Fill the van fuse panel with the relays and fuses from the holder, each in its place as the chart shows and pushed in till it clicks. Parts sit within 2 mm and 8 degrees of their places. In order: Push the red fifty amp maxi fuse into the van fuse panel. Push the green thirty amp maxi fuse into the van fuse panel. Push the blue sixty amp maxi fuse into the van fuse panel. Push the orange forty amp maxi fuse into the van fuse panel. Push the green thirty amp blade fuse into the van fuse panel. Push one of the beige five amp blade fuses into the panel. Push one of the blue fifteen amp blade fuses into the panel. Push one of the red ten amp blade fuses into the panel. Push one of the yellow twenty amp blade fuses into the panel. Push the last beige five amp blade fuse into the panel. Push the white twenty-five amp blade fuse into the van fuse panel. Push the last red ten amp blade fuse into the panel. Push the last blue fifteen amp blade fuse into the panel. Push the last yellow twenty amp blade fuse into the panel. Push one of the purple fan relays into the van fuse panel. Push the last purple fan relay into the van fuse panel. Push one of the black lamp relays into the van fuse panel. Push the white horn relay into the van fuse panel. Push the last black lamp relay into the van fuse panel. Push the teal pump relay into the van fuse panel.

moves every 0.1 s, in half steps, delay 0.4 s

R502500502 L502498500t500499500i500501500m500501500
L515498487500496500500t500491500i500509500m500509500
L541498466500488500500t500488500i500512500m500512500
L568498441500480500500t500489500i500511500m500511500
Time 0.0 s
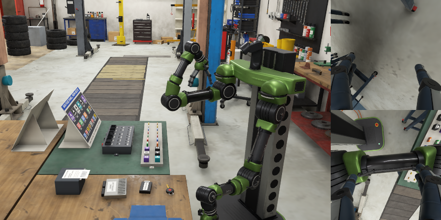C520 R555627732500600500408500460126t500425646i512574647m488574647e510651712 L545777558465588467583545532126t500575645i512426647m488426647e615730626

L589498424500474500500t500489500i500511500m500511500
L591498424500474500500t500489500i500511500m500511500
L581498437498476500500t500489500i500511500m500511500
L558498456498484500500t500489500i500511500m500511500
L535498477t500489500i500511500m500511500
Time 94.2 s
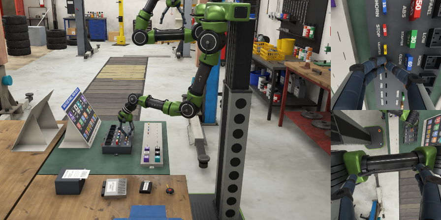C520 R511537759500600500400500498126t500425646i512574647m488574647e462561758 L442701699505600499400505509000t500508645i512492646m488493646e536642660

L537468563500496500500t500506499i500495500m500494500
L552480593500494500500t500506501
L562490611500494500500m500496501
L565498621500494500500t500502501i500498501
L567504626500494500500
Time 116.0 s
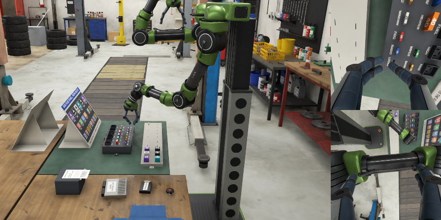C520 R511537759500600500400500498126t500425646i512574647m488574647e462561758 L449694735505600500401505489012t500515645i512486647m488486646e527636678

L570534592502508500500
L554536571
L537540545
L522538522
L510532508
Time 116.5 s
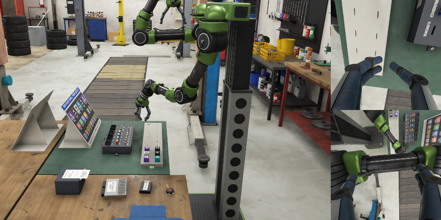C520 R511537760500600500400500498126t500425646i512574647m488574647e462561758 L466698759505600500400505495015t500517645i512484647m488484646e530632689

L504524502500502500500
hold
L502504498
hold
hold
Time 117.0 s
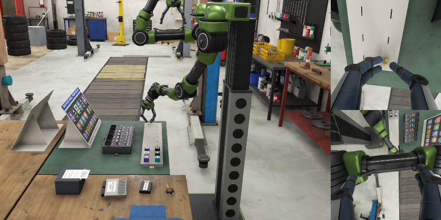C520 R511537760500600500400500498126t500425646i512574647m488574647e462561758 L473706769505600500400505497015t500517645i512484647m488484646e530628696

L502498498
Lt500497500i500504500m500503500
L502502498t500496500i500505500m500504500
L502504498i500505500
Lt500496500i500505500m500504500
L500500498502498500500t500496500i500505500m500504500
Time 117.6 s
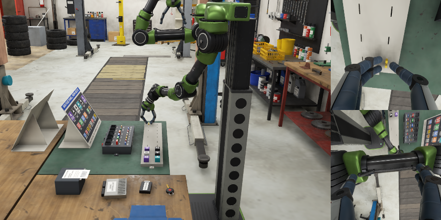C520 R511537760500600500400500498126t500425646i512574647m488574647e462561758 L473707769505600500400505498015t500517645i512484647m488484646e530628697

Lt500496500i500505500m500504500
L500496498t500496500i500505500m500504500
L498478494500500500500t500499500i500501500m500501500
L492458486t500495498i500504498m500503499
L471444463t500490495i500508496m500507497
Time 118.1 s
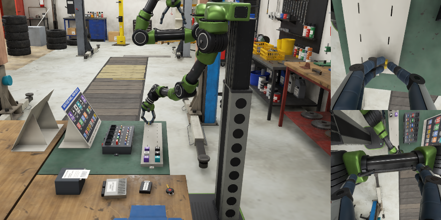C520 R511537760500600500400500498126t500425646i512574647m488574647e462561758 L473708769505600500400505498004t500511645i512491647m488490646e530628697

L447442437t500487494i500510495m500509496
L426448414t500488494
L414458402i500510496m500510496
L410468398
L410478398
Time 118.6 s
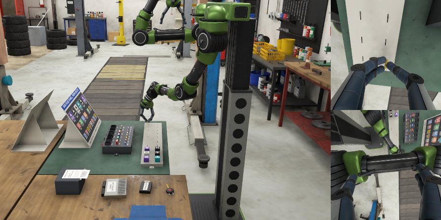C520 R511537760500600500400500498126t500425646i512574647m488574647e462561758 L470702766505600500400505498000t500509645i512492647m488491647e530629694

L418484406i500511495
L428492416
L445502435
L459508451
L477516471
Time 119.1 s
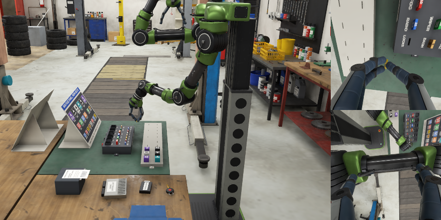C520 R511537759500600500400500498126t500425646i512574647m488574647e462561758 L452694746505600501400505498000t500509645i512492647m488491646e527633684

L490518486
L498514494
hold
hold
hold
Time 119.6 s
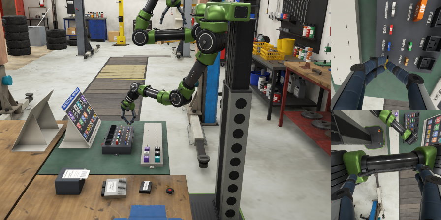C520 R511537759500600500400500498126t500425646i512574647m488574647e462561758 L442696735505600501400505498000t500509645i512493647m488491646e523634679

L504504498500496500500
L504508498500490500500
L504512498
L502512500
hold
hold
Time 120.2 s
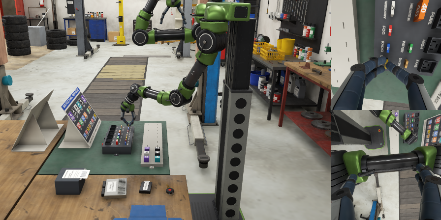C520 R511537759500600500400500498126t500425646i512574647m488574647e462561758 L442698735505600500400505497000t500509645i512493647m488491646e523634679

hold
L504500498
hold
hold
L504508498t500483492i500515493m500514493
L504516498t500480489i500517491m500517491
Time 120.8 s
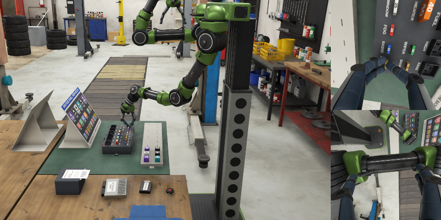C520 R511537759500600500400500498126t500425646i512574647m488574647e462561758 L442700735505600500400505493000t500509645i512493646m488492646e522633680

L506524498t500479489
L506528498i500517492
L506528498
L506524498
L506516498
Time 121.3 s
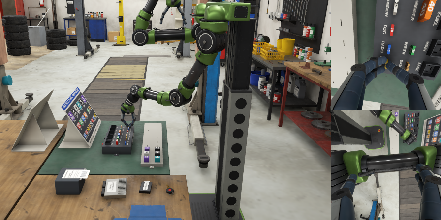C520 R511537759500600500400500498126t500425646i512574647m488574647e462561758 L442700735505600500400505493000t500509644i512493646m488492646e522633680

L506508498
L506500498
L504494498
hold
hold
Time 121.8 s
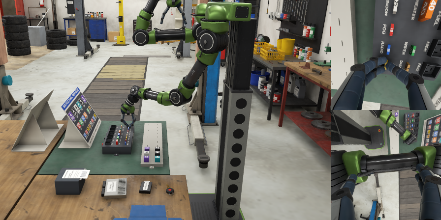C520 R511537759500600500400500498126t500425646i512574647m488574647e462561758 L442701735504600501400504493000t500508644i512493646m488492645e522633680

hold
Lt500484492i500513494m500512495
Lt500494497i500505498m500504498
L504486498t500501500i500499500m500499500
L506474492t500502500i500498500m500498500
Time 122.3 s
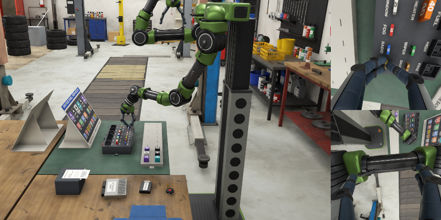C520 R511537760500600500400500498126t500425646i512574647m488574647e462561758 L442700735505600500400505493000t500508644i512493646m488492645e522633680

L519468464t500502500i500496500m500496500
L533472433498502502500t500503499i500495500m500495500
L548482399t500512500i500486500m500487500
L559488381498502502500t500514501i500484500m500486501
L563494373498502502500t500512501m500488501
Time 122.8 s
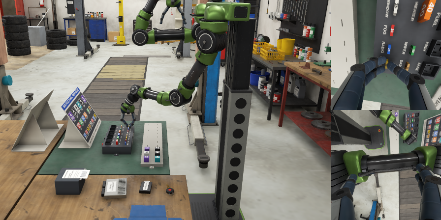C520 R511537760500600500400500498126t500425646i512574647m488574647e462561758 L442699735505600500400505493002t500511645i512493646m488491646e523633680

L563498369496502502500
L563502371496502502500t500503500
L563504371496502502500
L563506371496502502500m500499500
L563506371496502502500
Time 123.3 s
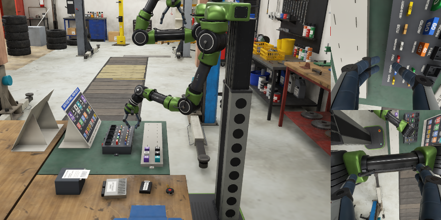C520 R511537759500600500400500498126t500425646i512574647m488574647e462561758 L451695716504600500400504494029t500524645i512477646m488477646e536642666

L563510371496504502500
L563512373496504502500
L557516385
L548518403498502504500
L536526431
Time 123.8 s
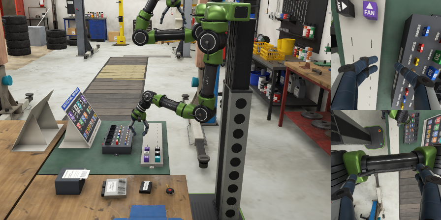C520 R511537759500600500400500498126t500425646i512574647m488574647e462561758 L463696690502600497400502496035t500527645i512474646m488474646e556646650

L523530456498500502500
L512532478
L506528490498500500500
hold
hold
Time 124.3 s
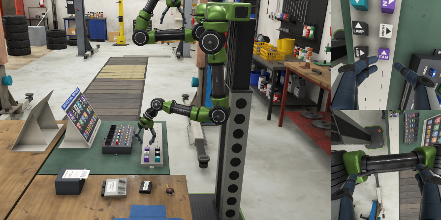C520 R511537759500600500400500498126t500425646i512574647m488574647e462561758 L474699667500600496400500498036t500527645i512474646m488474646e574644644

L502502500
hold
hold
hold
L502502502t500496500i500505500m500505500
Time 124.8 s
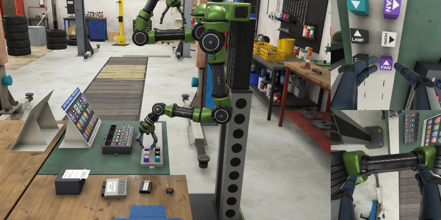C520 R511537759500600500400500498126t500425646i512574647m488574647e462561758 L475704665500600495400500498036t500527645i512474646m488474646e576644644

L502504502
Lt500496500
Lt500496500i500504500m500505500
Lt500496500i500504500m500504500
L500496500t500497499i500503499m500503499
L500480502500500504500t500488496i500509497m500509497
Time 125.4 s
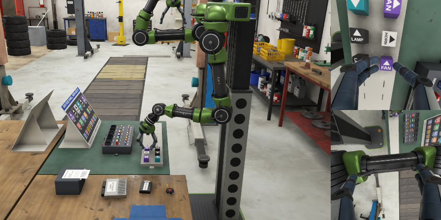C520 R511537759500600500400500498126t500425646i512574647m488574647e462561758 L475705665500600495400500498029t500524645i512478646m488478646e576644644

L498462506498502510500t500481491i500515494m500515494
L490454516496506520500t500480492
L481456528495512532500i500516494m500516494
L473464539493516540500t500481492i500517494m500518494
L469470547495520544500t500480492
L467476549495522544500
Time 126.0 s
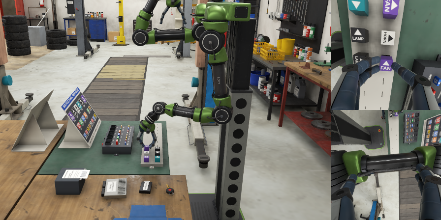C520 R511537759500600500400500498126t500425646i512574647m488574647e462561758 L475702665497600495400497499022t500520644i512480646m488480646e577644644

L463480549495524544500
L461484551495526544500
L461486553497528542500
L461488555499532540500
L461488555499532538500t500481493
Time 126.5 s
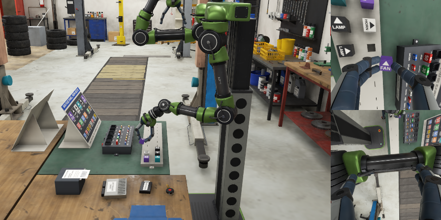C520 R511537759500600500400500498126t500425646i512574647m488574647e462561758 L468695673469595492405470511022t500520644i512480646m488480646e580642639

L459488555499534534500
L459490555499534530500
L457490553499534526500
L457492553497534524500
L457492553498536522500t500482493i500516495m500516494
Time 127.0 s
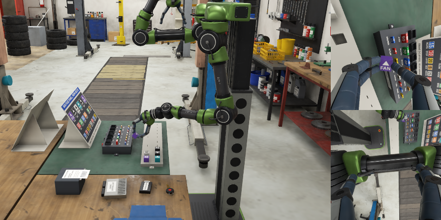C520 R511537759500600500400500498126t500425646i512574647m488574647e462561758 L459692684443582499422446530022t500520644i512480646m488481646e579642637

L457494553496538518500
L457494551494538514500
L459494551492538510500
L457494551490540504500
L457496551488540502500
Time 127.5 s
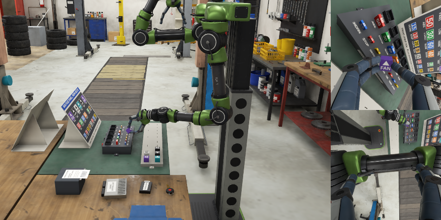C520 R511537759500600500400500498126t500425646i512574647m488574647e462561758 L449690696431571514442434548022t500520644i512481646m488481646e574644641

L455496551486540498500t500483493i500515494
L455496551482540496500
L453494553480540494500t500483494m500515494
L453496553476540489500
L455496553472540487500m500516494
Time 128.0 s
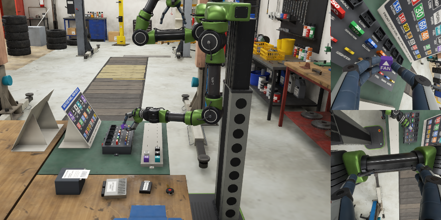C520 R511537759500600500400500498126t500425646i512574647m488574647e462561758 L440689707433568529462435565022t500520644i512481646m488481646e564645647

L455496551470538483500
L457496549468534481500
L459496547466530479500
L463496543468526477500
L469496537470522477500
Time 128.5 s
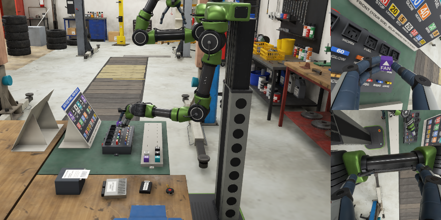C520 R511537759500600500400500498126t500425646i512574647m488574647e462561758 L430689718446577534479449583022t500520644i512481646m488481646e547645654

L473496531472516479500
L479498526474514481500
L482498522478510482500
L486498520480508484500
L488500516482506484500
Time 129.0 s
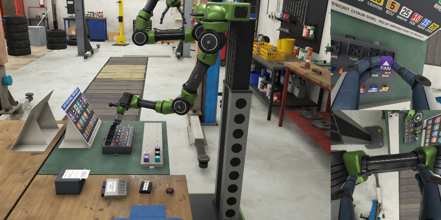C520 R511537759500600500400500498126t500425646i512574647m488574647e462561758 L422689727465590525491471595022t500520645i512481646m488481646e525639663

L490500514484506486500
L492500512486506486500
L492500510488504488500
L496500508490504488500
L496500506490502488500
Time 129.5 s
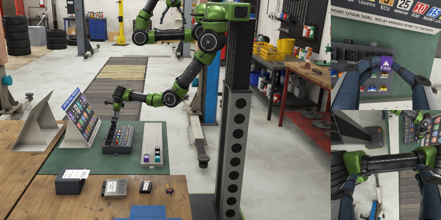C520 R511537759500600500400500498126t500425646i512574647m488574647e462561758 L419690732478597512495486599022t500520645i512481646m488481646e512631670

L498500504490502488500
L498500502492502488500
L500502502492502490500
L500502500494502490500
L500508500
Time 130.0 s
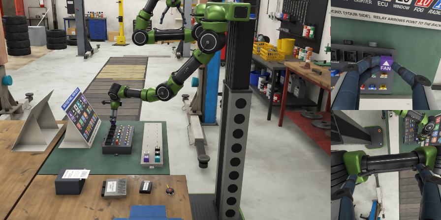C520 R511537759500600500400500498126t500425646i512574647m488574647e462561758 L417690733487599505497495600022t500520645i512481646m488481646e503624675

L500512498498500496500
L502512498
hold
hold
hold
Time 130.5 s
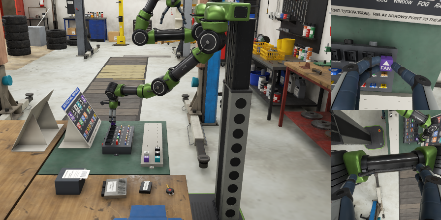C520 R511537759500600500400500498126t500425646i512574647m488574647e462561758 L417692734494600500498499600022t500520645i512481646m488481646e497617679

hold
hold
hold
L504496496
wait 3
L502502498
L502506498
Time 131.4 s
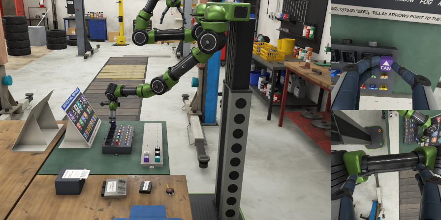C520 R511537759500600500400500498126t500425646i512574647m488574647e462561758 L417693734495600500498500600022t500520645i512481646m488481646e496616679

L504514498
L504520498
L504524498
L504526498
L506526498
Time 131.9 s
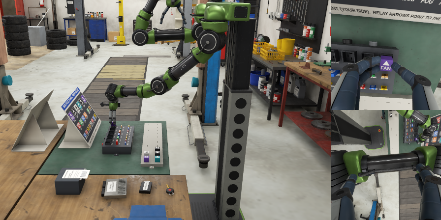C520 R511537759500600500400500498126t500425646i512574647m488574647e462561758 L417694734495600500498500600022t500520645i512481646m488481646e496616679

L506526498
L508526496
L506518496t500481493i500516495m500516494
L506510496t500480492
L504504496t500479491i500517495
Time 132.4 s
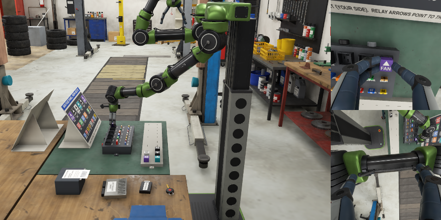C520 R511537759500600500400500498126t500425646i512574647m488574647e462561758 L417697734494600500498500600022t500520645i512481646m488481646e494613680

L504498496
L504494496
L504492496
hold
hold
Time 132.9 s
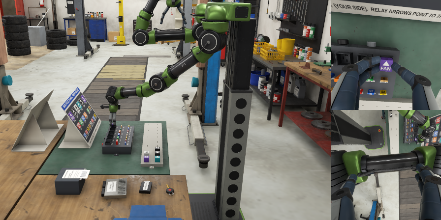C520 R511537759500600500400500498126t500425646i512574647m488574647e462561758 L417698734494600500498500600022t500520644i512481646m488481645e494613681

hold
L504496498500500500500t500484494i500513496m500513496
Lt500495498i500504499m500504499
L504486496t500501500i500499500m500499500
L506472492t500502500i500498500m500498500
L521460468t500503500i500497500m500497500
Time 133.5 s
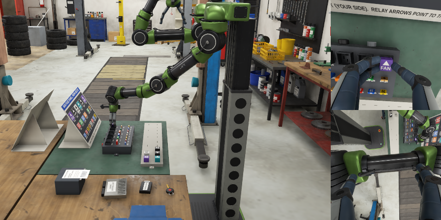C520 R511537760500600500400500498126t500425646i512574647m488574647e462561758 L417697734495600500498500600022t500520644i512481646m488481646e495614680

L539458437i500497500m500497500
L558468405500500498500t500503500i500496500m500496500
L571476388t500503501i500496500
L577488378
L579494374500500496500m500498500
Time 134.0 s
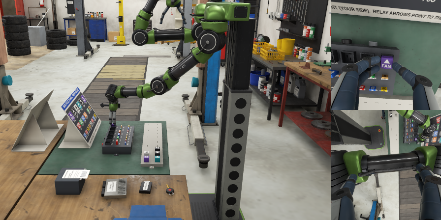C520 R511537760500600500400500498126t500425646i512574647m488574647e462561758 L417694733495600500498500600026t500522645i512479646m488479646e497617679

L579500374t500501500
L579502374
L579506374498500496500
L579508374
L579510374
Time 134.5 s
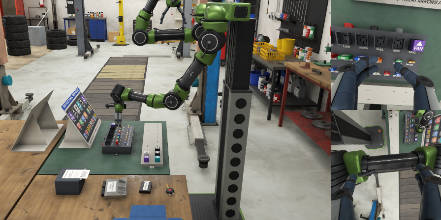C520 R511537759500600500400500498126t500425646i512574647m488574647e462561758 L430689712495600500498499600035t500526645i512474647m488475646e515634665

L579512376
L579514376498500496500
L577514376
L577516376
L577518376
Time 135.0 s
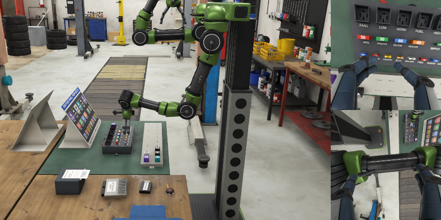C520 R511537759500600500400500498126t500425646i512574647m488574647e462561758 L446690686497600500498500600036t500527645i512474647m488474646e533642653

L577522378500500496500
L577526380
L570528390
L560530405498500498500
L544534431
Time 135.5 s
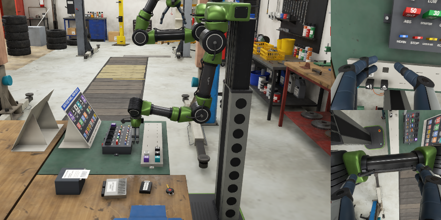C520 R511537759500600500400500498126t500425646i512574647m488574647e462561758 L461693660498600500498500600036t500527645i512474647m488474646e549645649

L529536457
L516534478
L508528490
L504520496
hold
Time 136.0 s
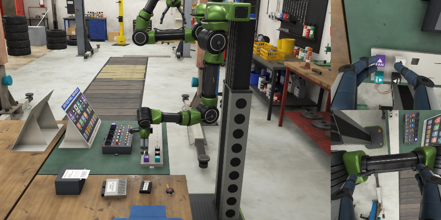C520 R511537759500600500400500498126t500425646i512574647m488574647e462561758 L474699639499600501498499600036t500527645i512474647m488474646e557646649

hold
hold
hold
hold
hold
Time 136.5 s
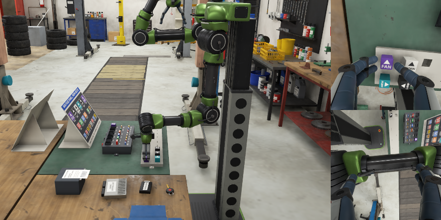C520 R511537759500600500400500498126t500425646i512574647m488574647e462561758 L476704636500600500498500600036t500527645i512474647m488474646e557646649

L500498502
hold
hold
L502500502
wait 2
L502502500t500496500i500505500m500504500
L502504500
L500504500t500496500i500505500
Lt500496500i500505500m500504500
Lt500496500i500504500m500504500
L502496502t500499500i500501500m500504500
